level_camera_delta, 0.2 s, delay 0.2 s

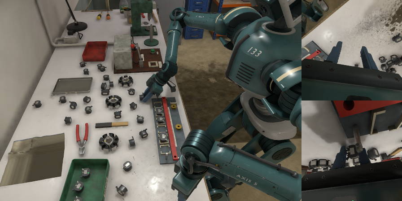R -36 752 859, -58 81 -4, 9 1 -100, 29. L 102 606 288, 0 100 0, -65 0 -76, 49. Base. Camera 1568, 0 67 74, 100 1 0

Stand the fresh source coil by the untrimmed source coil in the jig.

R502461493495502498471 L500500500500500500500 B500500500
